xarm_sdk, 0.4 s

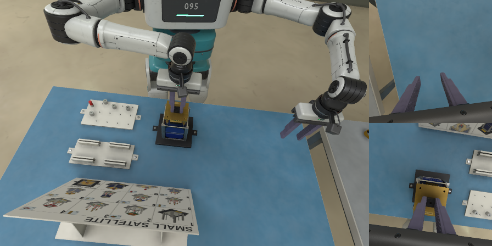R 434 -68 1022, -1 0 -100, -20 -98 0, 21. L 559 349 989, 0 0 -100, -20 -98 0, 52. Base. Camera 834 -138 1603, -50 13 -86, 12 99 8
right.set_servo_cartesian([433.7, -68.4, 1021.8, 180.0, 0.4, -11.6])
right.set_gripper_position(140)
left.set_servo_cartesian([558.6, 349.5, 988.7, -179.9, 0.2, -11.7])
left.set_gripper_position(344)
base.move(0.0, 0.0, 0.0)

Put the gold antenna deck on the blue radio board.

right.set_servo_cartesian([433.2, -69.1, 993.2, 180.0, 0.4, -12.1])
right.set_gripper_position(0)
left.set_servo_cartesian([558.4, 349.4, 989.0, -179.9, 0.2, -11.6])
